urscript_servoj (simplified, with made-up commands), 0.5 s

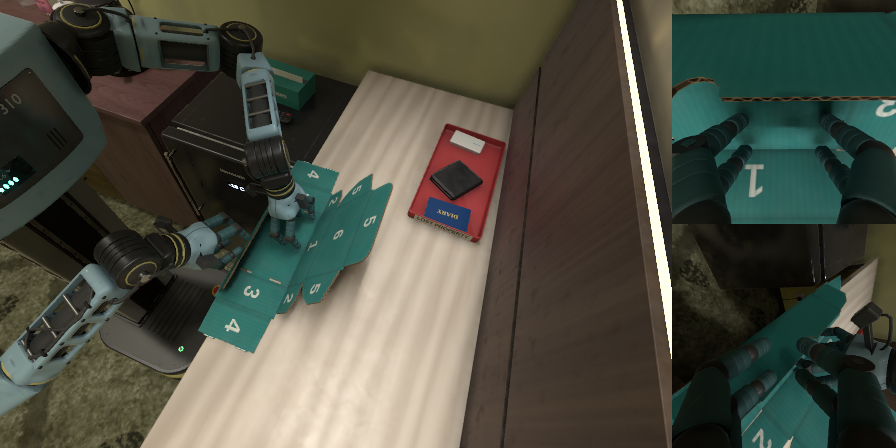R joints 38 27 -56 118 52 -66 -3, 413 75 933, 22 69 -69, 22 66 72, 24, tips 19 -20 131, 19 20 131, -19 20 131, -19 -15 130. L joints 71 47 -83 104 -114 81 148, 504 181 881, 20 1 -98, -2 100 0, 68, tips 19 42 131, 19 -42 131, -19 -42 131, -19 41 131. Torso joints 694. Base. Camera 711 -170 1534, -17 51 -84, 93 37 4
right: servoj([0.6598, 0.4632, -0.9800, 2.0516, 0.9136, -1.1435, -0.0559])
right: rq_move(201)
right: set_thumb([0.019, -0.020, 0.131])
right: set_index([0.019, 0.020, 0.131])
right: set_middle([-0.019, 0.020, 0.131])
right: set_ring([-0.019, -0.015, 0.130])
left: servoj([1.2469, 0.8173, -1.4403, 1.8075, -1.9852, 1.4115, 2.5888])
left: rq_move(100)
left: set_thumb([0.019, 0.042, 0.131])
left: set_index([0.019, -0.042, 0.131])
left: set_middle([-0.019, -0.042, 0.131])
left: set_ring([-0.019, 0.041, 0.131])
set_torso([0.694])
set_base([0.000, 0.000, 0.0000])

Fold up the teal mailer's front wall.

right: servoj([0.6458, 0.4752, -0.9815, 2.0992, 0.8913, -1.1506, -0.0275])
right: rq_move(202)
right: set_thumb([0.019, -0.019, 0.131])
right: set_ring([-0.019, -0.016, 0.130])
left: servoj([1.2324, 0.8214, -1.4496, 1.8069, -2.0007, 1.3880, 2.5852])
left: rq_move(104)
left: set_thumb([0.019, 0.040, 0.131])
left: set_index([0.019, -0.042, 0.132])
set_torso([0.693])
set_base([0.000, 0.000, 0.0004])
